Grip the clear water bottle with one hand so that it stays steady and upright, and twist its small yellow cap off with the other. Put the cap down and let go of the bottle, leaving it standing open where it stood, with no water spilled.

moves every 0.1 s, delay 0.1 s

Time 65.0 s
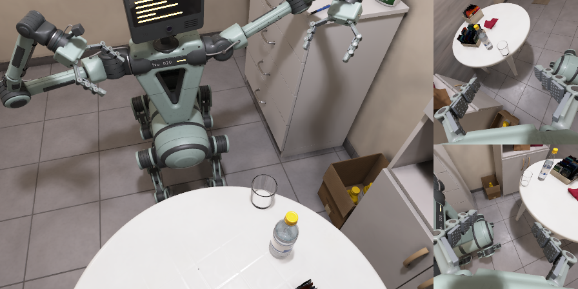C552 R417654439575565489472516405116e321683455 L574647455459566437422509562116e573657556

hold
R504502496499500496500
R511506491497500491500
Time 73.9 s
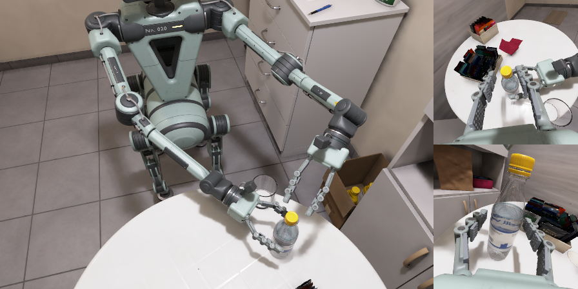C552 R539706339581517444443500418075e426674427 L543673346451558434420500560047e551666463

hold
hold
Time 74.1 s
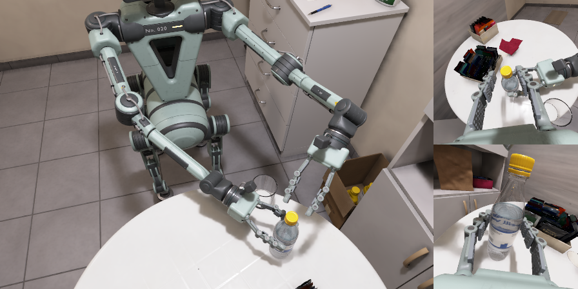C552 R539706339581517444443500418061e426674427 L543673346451558434420500560047e551667463

hold
L500500499
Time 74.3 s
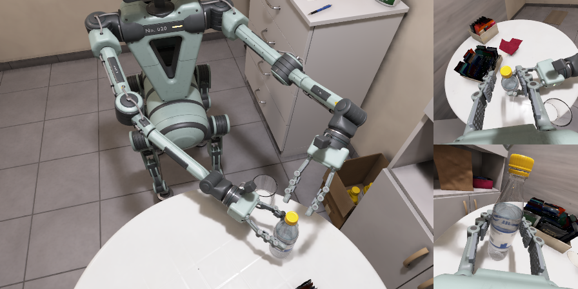C552 R539705339581517444443500418057e426674427 L543673346451558434420500560047e551667463

hold
hold
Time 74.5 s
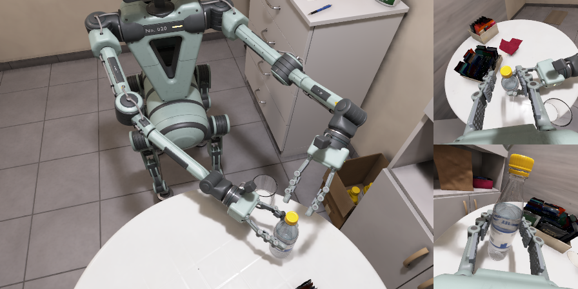C552 R539705339581517444443500418057e426674427 L543673345451558434420500560047e550666463

hold
L495506494500500500496
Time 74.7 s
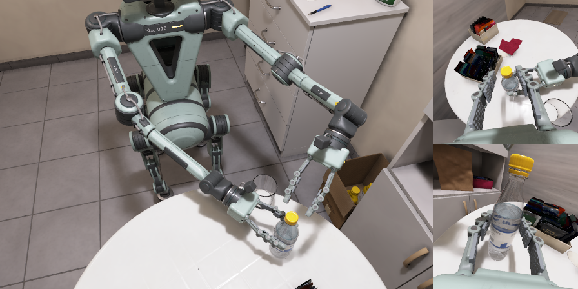C552 R539705339581517444443500418057e426674427 L543673345451558434420500560047e550666463

L491511488500500500495
L491510488
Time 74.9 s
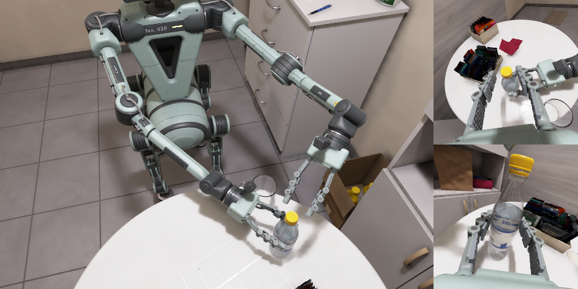C552 R539705339581517444443500418057e426674427 L542675344451557434420500560047e548666461

L495506493
L498503497
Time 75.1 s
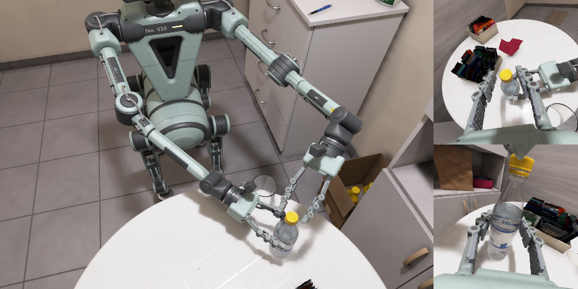C552 R539705339581517444443500418057e426674427 L541676342451558434420500560047e547666460

L499501499500499500460
L500501499500500500460
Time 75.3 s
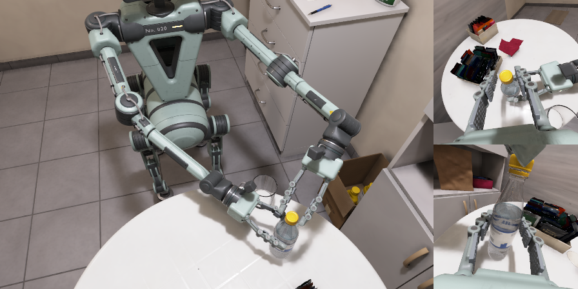C552 R539705339581517444443500418057e426674427 L540677341451558434420500560042e546665459

L501500500500500500463
hold
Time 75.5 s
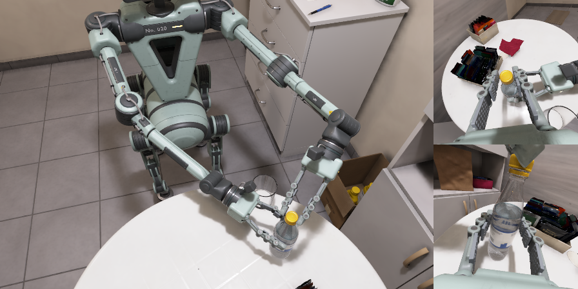C552 R539705339581517444443500418057e426674427 L540677341451557434420500559031e546665459

hold
hold
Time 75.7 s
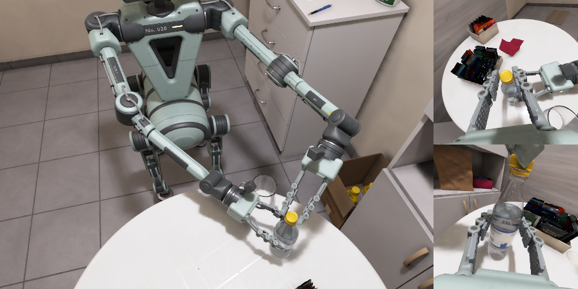C552 R539705339581517444443500418057e426674427 L540677341452557434419500559030e546666460

hold
L500500500500496500500
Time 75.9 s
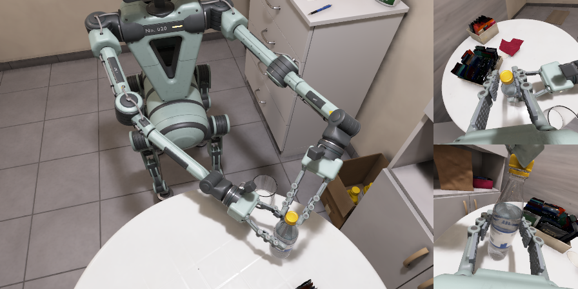C552 R539705339581517444443500418057e426674427 L540677341452557434419500559030e546666460

L500500500500491500500
L500500500500485500500e511523513
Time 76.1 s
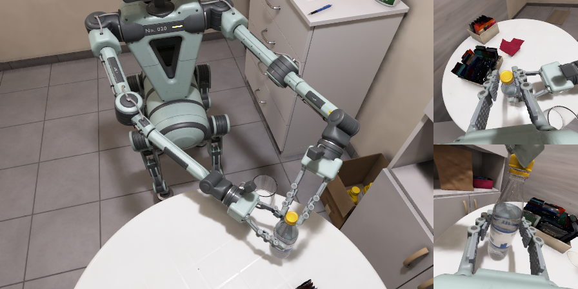C552 R539705340581517444443500418057e426674427 L540677341454558432417500556030e548669462

L499500500500479500500
L499501500500474500500
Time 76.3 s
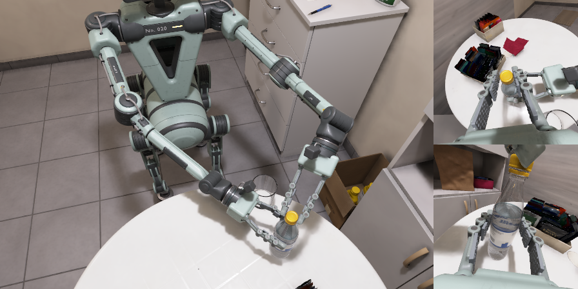C552 R538705340581517445444500417056e425674427 L540677341460558429413500549030e550672463

L498501500500471500500
L498501500500470500500
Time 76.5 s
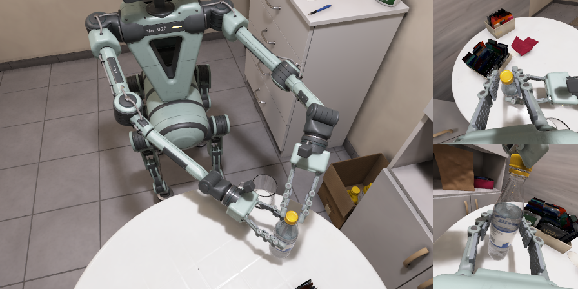C552 R538705340582517445444500417056e425674426 L539677341474558422405500532030e552676466

L498501500500470501500
L497501499500470501500e485502488
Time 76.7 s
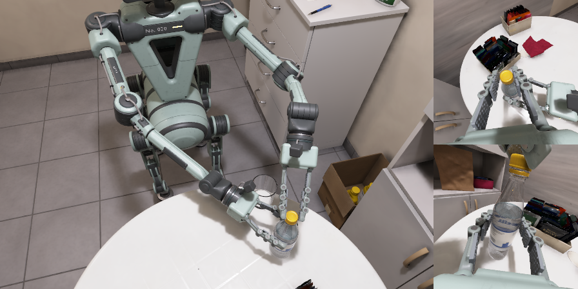C552 R539705340581517444443500418056e426675427 L539677341498557418400501503030e552678467

L497501499501471501500
L497501499501471501500e480486481
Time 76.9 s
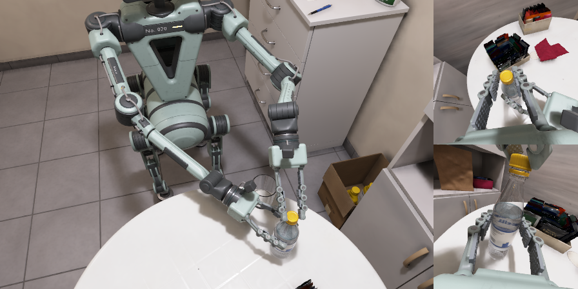C552 R539705339581517444443500418056e426675427 L539677341517557419402501480030e548678463

L497501500501471501500e481475480
L497501499501470501500e477466479
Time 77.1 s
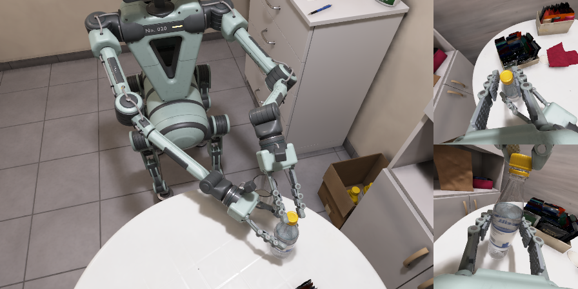C552 R539705339581517444443501418056e426675427 L538677341530557423407501464030e546676461

L497502499501471502500e469465476
L498501499500473502500e464466477
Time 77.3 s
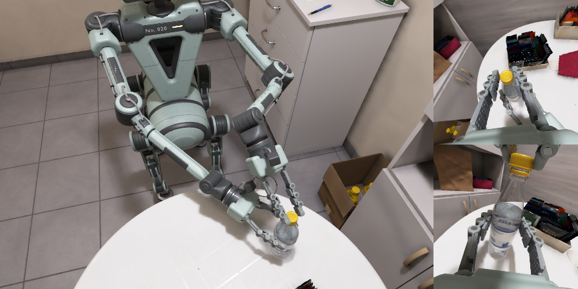C552 R539705339581517444443501418056e426675427 L538677340550557435421501439030e537665454

L498501500500476501500e460470479
L499501500500481501500e464477484
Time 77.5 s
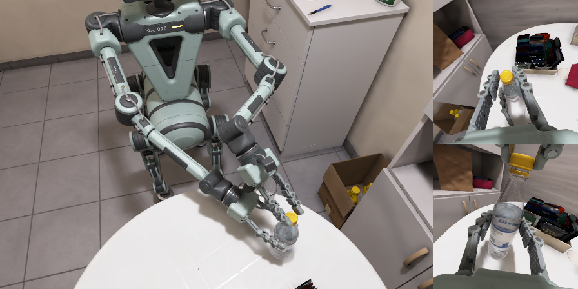C552 R539705339581517444443501418056e426675427 L537677340562557446434501425030e528658449

L499501500500487501500
L499501500500493501500
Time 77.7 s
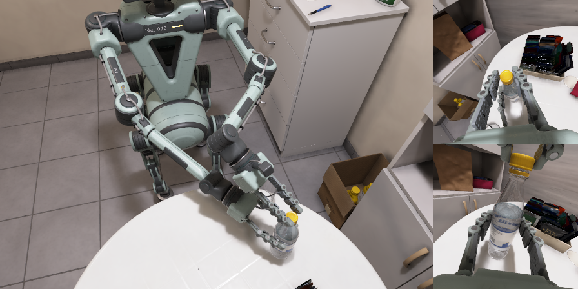C552 R539705339581517444443501418056e426674427 L537677340568556453442501418030e525656448

hold
hold
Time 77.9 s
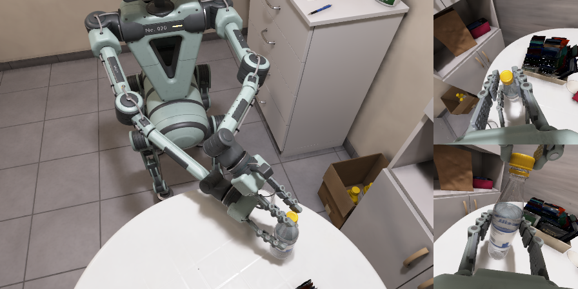C552 R539705339581517444443501418056e426674427 L537677340570556457448500415030e520655447

L499501501500500501513
hold
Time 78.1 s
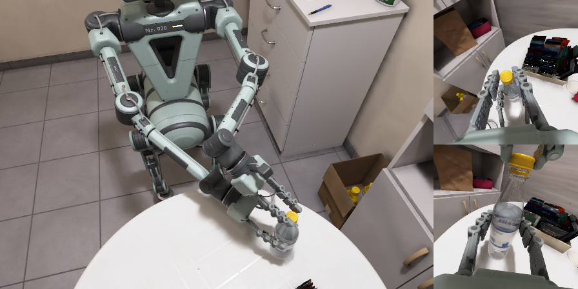C552 R539705339581517444443500418056e426674427 L537677340570556457448500415030e520655447

L499501500
hold
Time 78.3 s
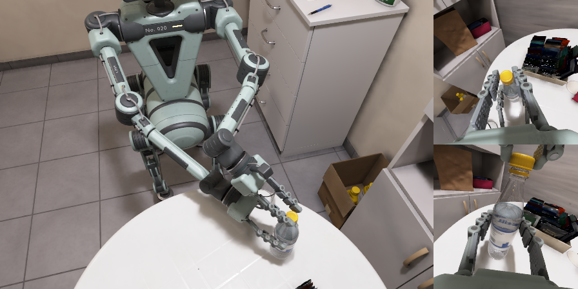C552 R539705339581517444443500418056e426674427 L537677340570556457448500415030e520655447

hold
hold
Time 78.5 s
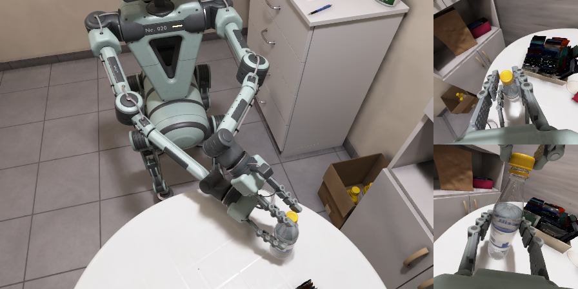C552 R539705339581517444443500418056e426674427 L537677340570557457448500415040e520655447

L501499500501501501500e503495502
L502499500500509501500e526493508
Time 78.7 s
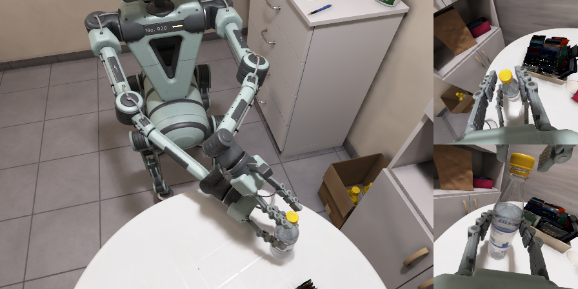C552 R539705339581517444443500418056e426674427 L537677340570557457447500415043e521654447

L502499501500520500500e550494518
L503502502501529500500e563496530
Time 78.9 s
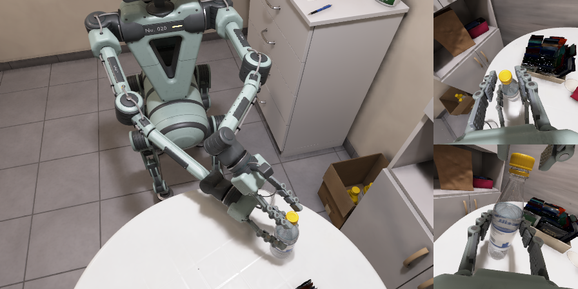C552 R539705339581517444443500418056e426674427 L537677340565557450439500421043e531653451

L502502502501536501500
L503501502501539501500
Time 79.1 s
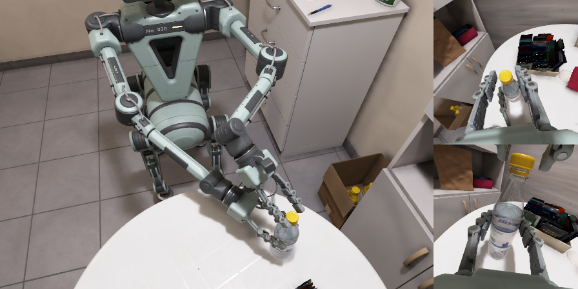C552 R539705339581517444443500418056e426674427 L537677340552557436422501437043e545653458

L503500502500539501500
L502500501500537500500
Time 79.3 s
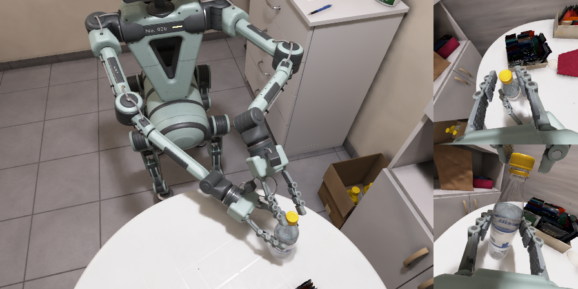C552 R539705339581517444443500418056e426674427 L538677341530558424407500463043e556655466

L502500501500536500500
L503499500500534501500
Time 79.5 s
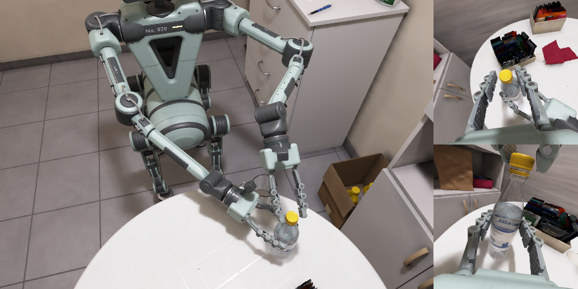C552 R539705339581517444443500418056e426674427 L538677341509558419401501490043e561656471

L504498499500531501500
L504499498499529500500
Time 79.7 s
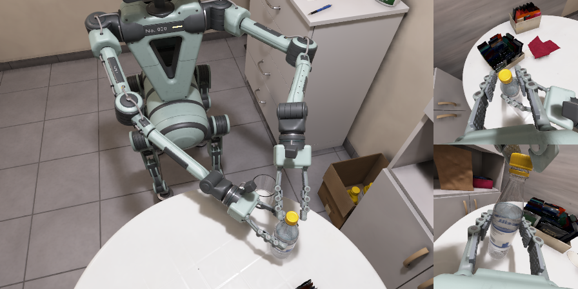C552 R539705339581517444443500418056e426674427 L539677341488558420401500515043e562658472

L502499498499528500500
L502500499500526500500
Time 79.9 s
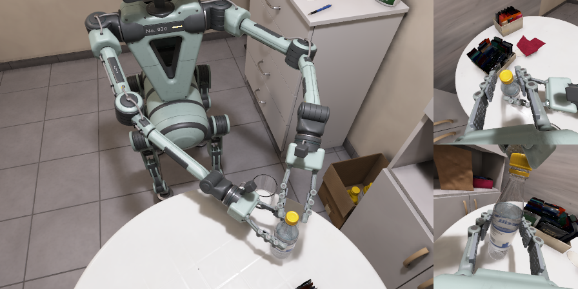C552 R539705339581517444443500418056e426674427 L540677341475558422405500531043e561659471

L500499500499520500500
L499500500499513499460
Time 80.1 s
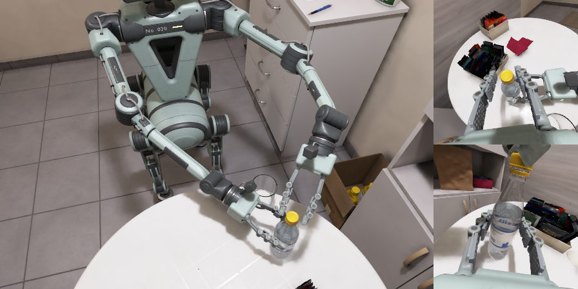C552 R539705339581518444443500418056e426674427 L540677341456558431415499553043e554659465

L500500500500506499460
L500500499500501499460
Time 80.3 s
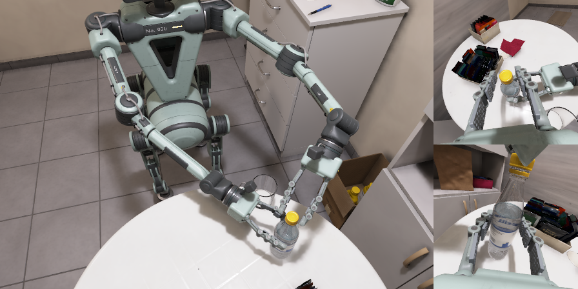C552 R539705339581518444443500418056e426674427 L540677341452557434419500559043e552658463

hold
L501501500500500500463
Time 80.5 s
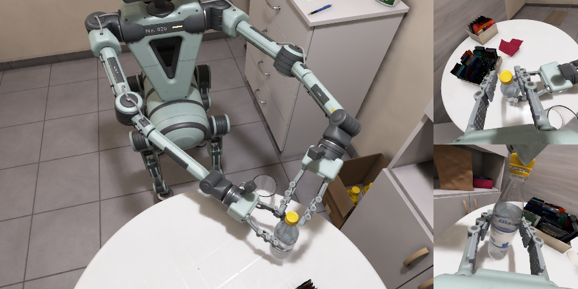C552 R539705339581517444443500418056e426674427 L540677341451557434420500560037e551658462

hold
hold
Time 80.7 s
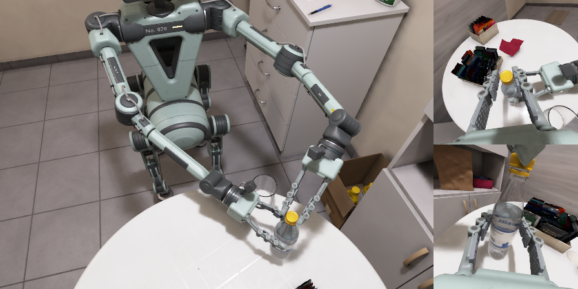C552 R539705339581517444443500418056e426674427 L540677341451557434420500560030e551658462

hold
L500501500500497500500
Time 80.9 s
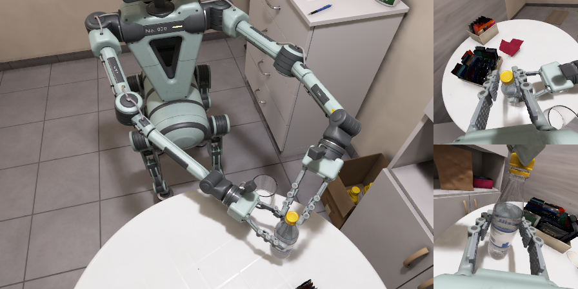C552 R539705339581517444443500418056e426674427 L540677341451557434420500560030e551658462

L500501500500491500500
L500501501501484500500
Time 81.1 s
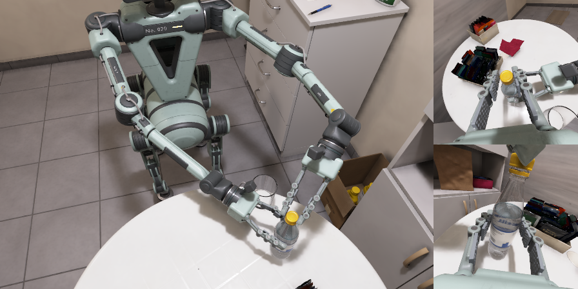C552 R539705339581517444443500418056e426674427 L540677341454557432417500556030e554659465

L499501501501477500500
L498501501500473500500e518497518
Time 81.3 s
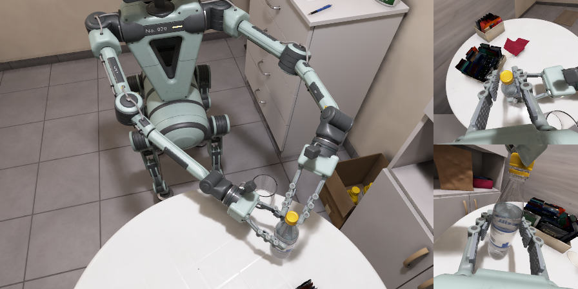C552 R539705339581517444443500418056e426674427 L540677341465558426410500543030e560659470

L498502502500472500500
L498502501501471500500e500495501
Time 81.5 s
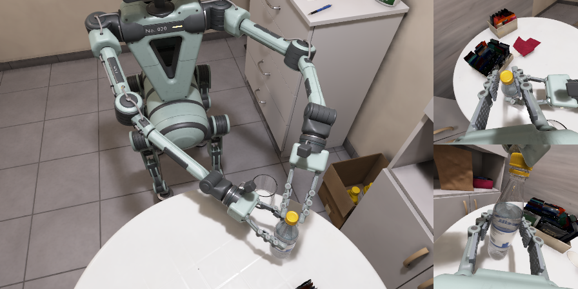C552 R539705339581517444443500418056e426675427 L539677341482557420403500523030e562658473

L497502500501470500500
L497502500501469500500
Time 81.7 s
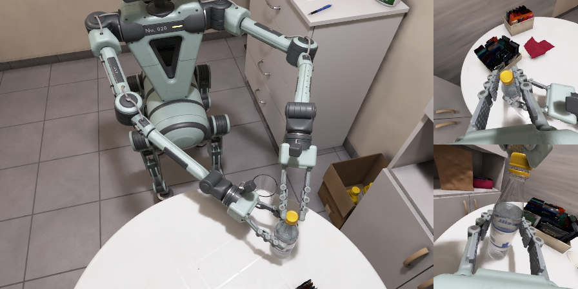C552 R539705340581517444443500418056e426675427 L539676341495557418400501506030e562658472

L498502500501468501500
L498502499501468501500
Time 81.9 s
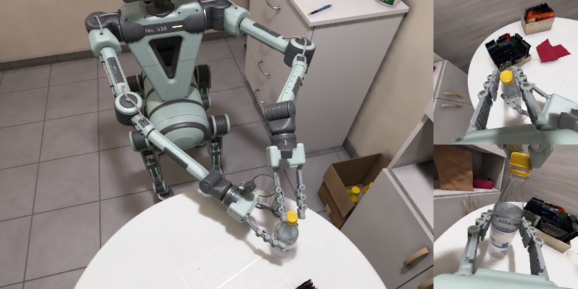C552 R539705339581517444443500418056e426675427 L538676341520557420403501476030e556656466

L498501499501468501500
L498501499501468501500
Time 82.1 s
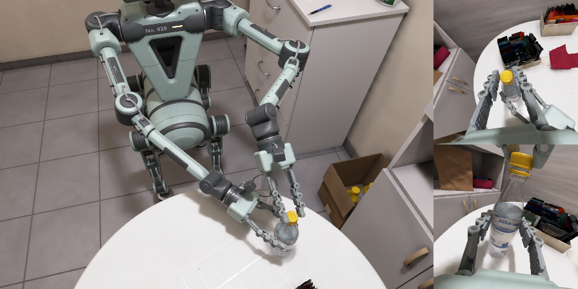C552 R539705339581517444443500418056e426675427 L538676341538557427411500454030e548654460

L498501499501470501500
L498501499500473500500
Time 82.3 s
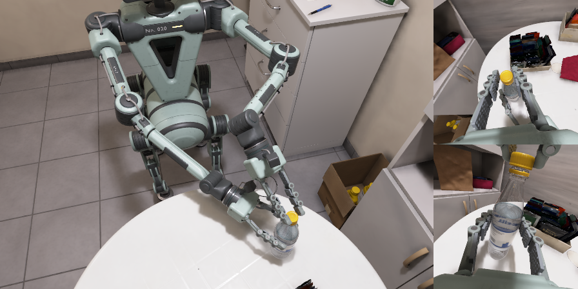C552 R539705339581517444443501418056e426675427 L538676340554557439425500434030e537653453

L498501500500479500500e454490480
L498501500500485501513
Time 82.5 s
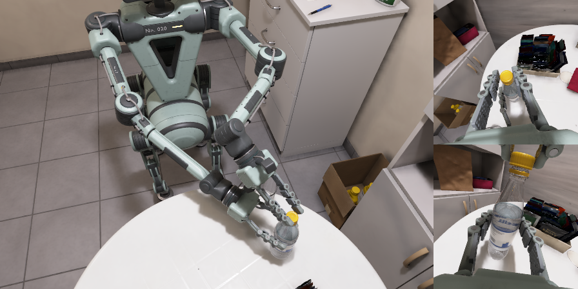C552 R539705339581517444443501418056e426675427 L538676340565557450439500421030e526651449

L499501501500492501500
L499501501501497500500
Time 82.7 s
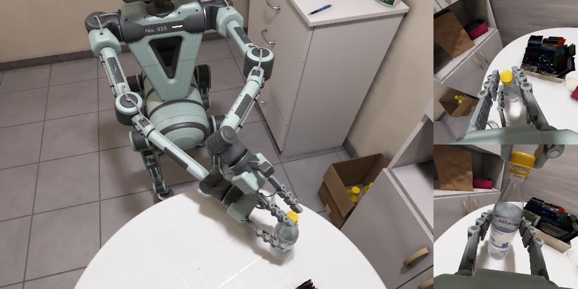C552 R539705339581517444443501418056e426675427 L537676340569557455446500416030e523650448

hold
hold
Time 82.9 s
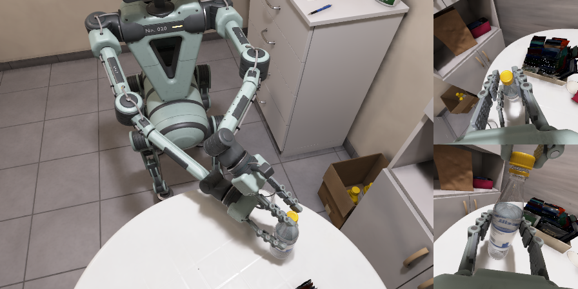C552 R539705339581517444443500418056e426674427 L537677340570557457448500415034e521650447

L500500500500500501500
L500500500500501501500
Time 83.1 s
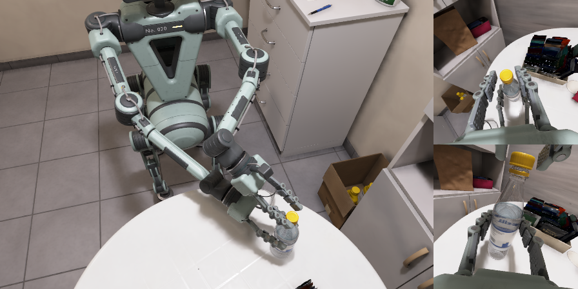C552 R539705339581517444443500418056e426674427 L537677340570557457448500415043e521650447

L500500500500509500500
L501500500500519500500
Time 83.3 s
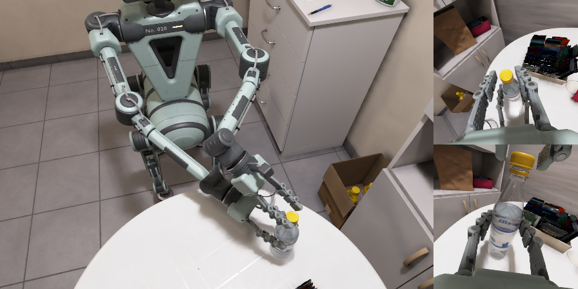C552 R539705339581517444443500418056e426674427 L537677340569557456446500416043e525650448

L504500501500528500500
L503500502500535500500
